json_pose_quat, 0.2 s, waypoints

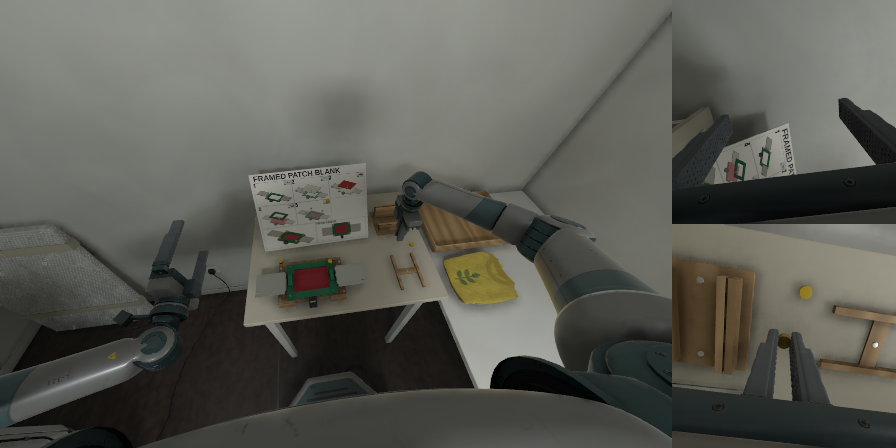R 625 -329 129, 0 0 -100, -100 -1 0, 15. L 532 326 351, 100 1 0, 0 0 100, 128. Base. Head -8 51. Camera 131 -10 858, 62 -9 -78, -14 -99 0
{"right": {"position": [0.625, -0.329, 0.129], "rotation": [0.001, -0.710, 0.704, -0.001], "gripper": 0.015}, "left": {"position": [0.532, 0.326, 0.351], "rotation": [0.497, 0.497, 0.503, 0.502], "gripper": 0.128}, "base": [0.000, 0.000, 0.000], "head": [-0.137, 0.885]}

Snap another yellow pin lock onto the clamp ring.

{"right": {"position": [0.608, -0.292, 0.158], "rotation": [0.001, -0.710, 0.704, 0.001], "gripper": 0.000}}
